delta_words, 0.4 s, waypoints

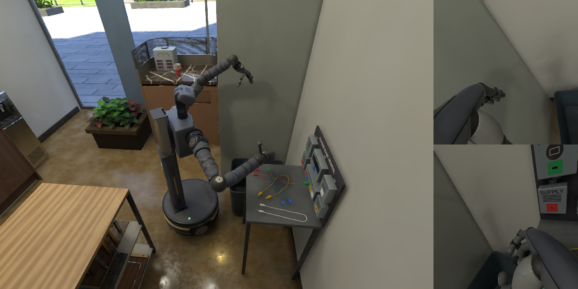R 317 1025 1155, -9 59 80, 99 0 11, 21, tips 17 22 106, 17 72 108, 6 44 74, -10 40 67, -22 39 59. L 201 693 1606, 0 100 0, -90 0 -44, 96, tips 15 12 123, 21 -106 124, 4 -106 125, -13 -107 122, -28 -104 102. Base. Camera 1142, -2 63 78, 100 3 0

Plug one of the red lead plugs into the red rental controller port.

R left 29 down 19 near 59 tipnear 11 ccw 26 tipright 4 close 1t500500500i500500500m500500500r500500500l501500500 L right 0 B500500500
